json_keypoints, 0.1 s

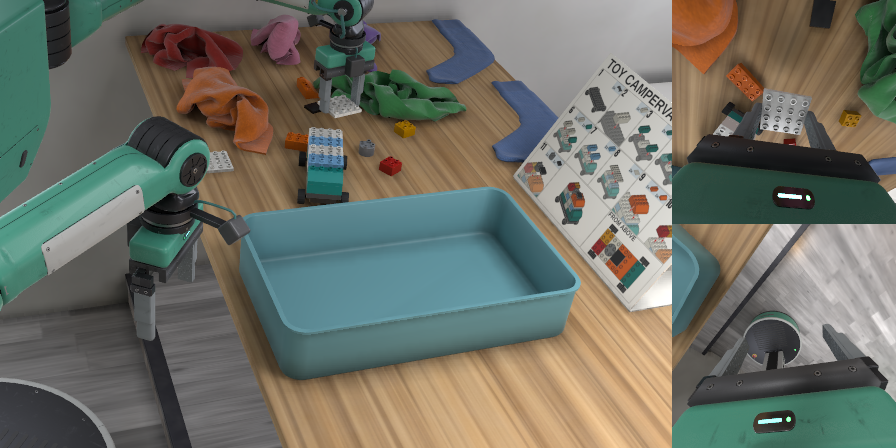R 505 -204 227, 0 0 -100, 0 -100 0, 110. L 505 633 91, 1 -1 -100, 65 76 0, 63. Base. Camera 891 -1080 1025, -17 80 -57, 96 27 10
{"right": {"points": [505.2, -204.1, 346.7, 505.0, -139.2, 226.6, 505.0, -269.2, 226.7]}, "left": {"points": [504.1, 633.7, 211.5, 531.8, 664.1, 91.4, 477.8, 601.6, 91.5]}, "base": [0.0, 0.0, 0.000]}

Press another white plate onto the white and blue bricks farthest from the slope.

{"right": {"points": [505.5, -203.8, 346.4, 505.3, -138.9, 226.4, 505.3, -268.9, 226.5]}, "left": {"points": [509.9, 576.8, 222.1, 539.4, 595.9, 101.7, 478.9, 555.6, 102.4]}, "base": [0.0, 0.1, 0.000]}
